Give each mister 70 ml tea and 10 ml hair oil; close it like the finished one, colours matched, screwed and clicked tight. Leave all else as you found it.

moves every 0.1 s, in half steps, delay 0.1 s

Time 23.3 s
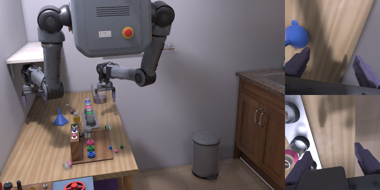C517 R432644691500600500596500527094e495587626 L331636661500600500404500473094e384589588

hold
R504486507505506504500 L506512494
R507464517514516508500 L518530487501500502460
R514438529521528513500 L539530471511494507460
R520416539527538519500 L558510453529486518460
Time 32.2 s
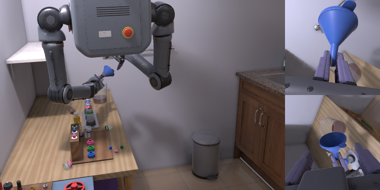C517 R444587717466570562571563468094e515590623 L423610719511499599560580494016e396592579

hold
hold
hold
R493512511
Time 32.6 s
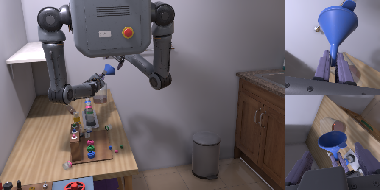C517 R443587717466570562571563468094e515590623 L423609719511499599560580494016e397592578

R487524521
R485528527
R485528527
R485528527
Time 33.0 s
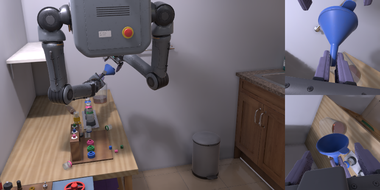C517 R440593722466571562571562468094e510590623 L423609719510499599560580494016e397592578

R484528525
R486528524
R488526523e492496514
R490524522e494496513
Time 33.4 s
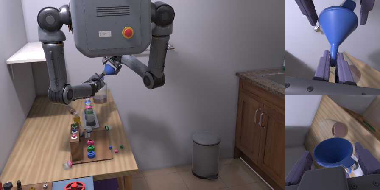C517 R438598727466571562571563468094e507589624 L423609719510499599560580494016e397592578

R490522519e489496509
R492512509e491498505
Re497500502
hold
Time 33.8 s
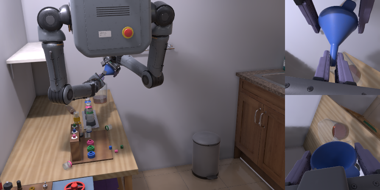C517 R436602730466570562571563468094e505589626 L423609719510499599560580494016e397592578

R502500499500500500497
hold
hold
hold
hold
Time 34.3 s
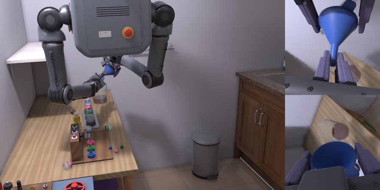C517 R436602730466570562571563469093e505589625 L423609719510499599560580494016e397592578

R500500500500500500497
hold
R500500500500500500497
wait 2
R500500500500500500497
hold
L500500500500500500506
hold
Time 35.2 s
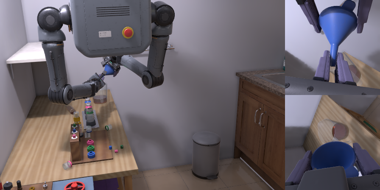C517 R436602730466570562571563468087e505589625 L423609719510499599560580494016e397592578

hold
hold
hold
hold
L500500500500500500526
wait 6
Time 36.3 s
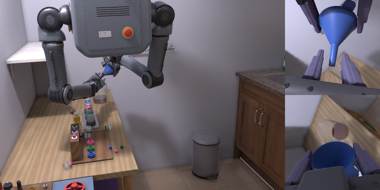C517 R436602730466570562571563468088e505589625 L423609719510499599560580494042e397592578

hold
L500500491
L499500478
L496502461
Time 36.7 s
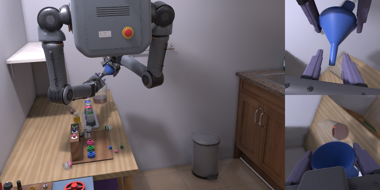C517 R436602730466570562571563469088e505589625 L423609717510499599560580494042e396592576

L494502448
L494500448e485498453
L496500461e486498464
L498500476e493498479
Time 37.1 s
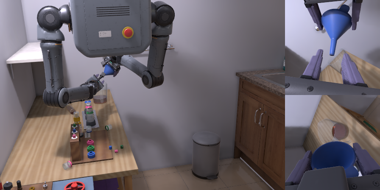C517 R436602730466570562571563468088e505589625 L422609706510499599560580494042e394592566

hold
hold
hold
hold
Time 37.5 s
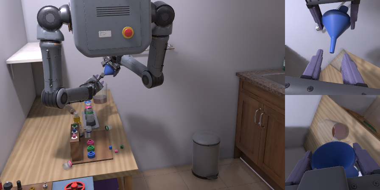C517 R436602730466570562571563469088e505589625 L422609705510499599560580494042e393592565

R520510498501498493500
R543520494505492484500
R566532486509486474500
R576540475510482469500
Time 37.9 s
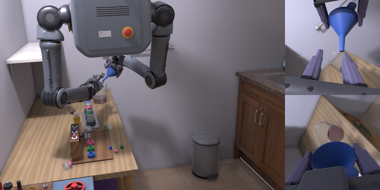C517 R444606729470572563580555475088e513590624 L422609705511499599560580494042e393592565

R573548459509478463500
R566552446509476458500
R553554435509476458500
R539554427509474458500
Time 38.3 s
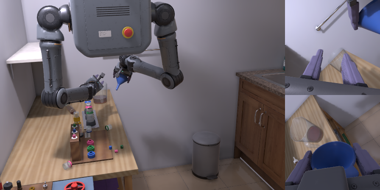C517 R459617717481575564595529493088e537587624 L422609705511499599560580494042e393592565

R523548423506476462500
R510544421504480466500
R498534436501486474500
R496524456499490482500
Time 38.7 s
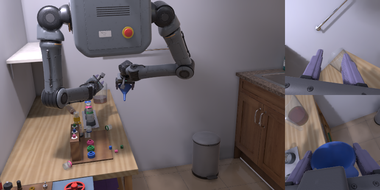C517 R462626702490576564599506508088e549579635 L422609705510499599560580494042e393592565

R495512475
hold
R497498499500500500500
hold
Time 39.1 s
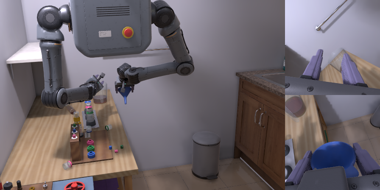C517 R462628698492576564599500512088e549576642 L422609705510499599560580494042e393592565

R498500501
hold
hold
B500499500
B502495500
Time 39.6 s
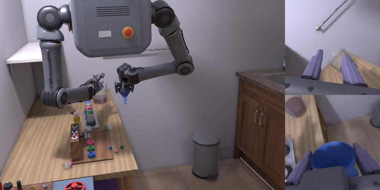C517 R462628698492576564599500512088e549576642 L422609705510499599560580494042e393592565

B504490501
B507485502
B509479502
B511474503
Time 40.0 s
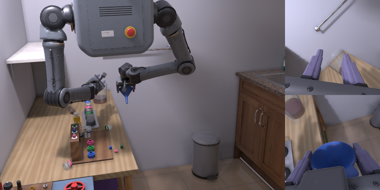C517 R464628701492576564599500512088e552576645 L425609708510499599560580494042e397592568

B513469503
B514465503
B516461504
B518457505
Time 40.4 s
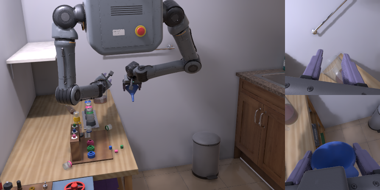C517 R475628710492576564599500513088e563576655 L435609716509499600560580495042e408592576

B520453505
B522449505
B523446505
B524443506
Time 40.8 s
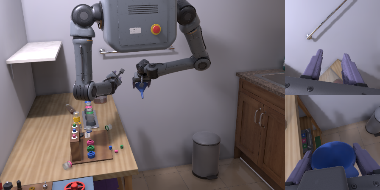C517 R490628724491576564599500514088e579576670 L451609730508499600560580496042e426592589

B525440506
B526438506
B527437507
B527435507
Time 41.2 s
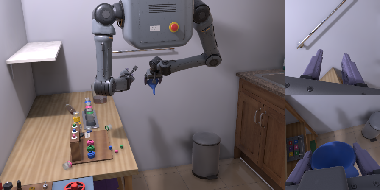C517 R510628742489576564599500516088e600576690 L470609748506499600560580497042e448592606

B528434507
B528434506
B528433507
B528433507
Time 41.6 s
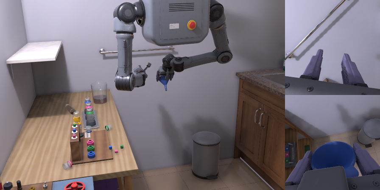C517 R534628766488576563598500518088e628576719 L494609770504499600560580498042e478592631

B528434507
B527436506
B527437506
B526439506
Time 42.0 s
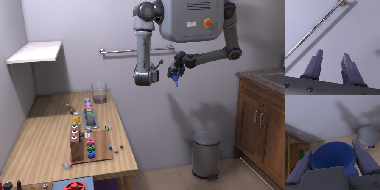C517 R552628785487576563598500520088e644576736 L513609788502499600560580500042e496592646

B525441506
B524444506
B522447506
B521450505
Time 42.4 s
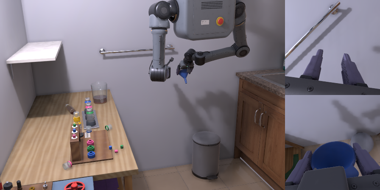C517 R573628807485576563597500522088e668576762 L533609810500499600560580501042e522592669

B519454504
B518458504
B516462504
B514466504
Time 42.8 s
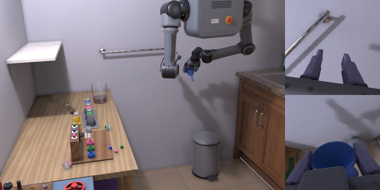C517 R585628820485576563597500523088e679576775 L545609822498499600560580502042e534592680

B512471503
B510476502
B508481502
B506486502
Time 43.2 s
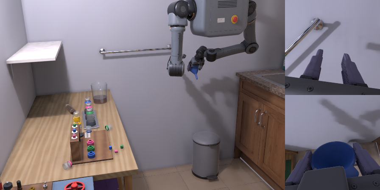C517 R595628830484576562597500524088e688576786 L554609832497499600560580502042e544592689

B504492501
B501497500
hold
hold
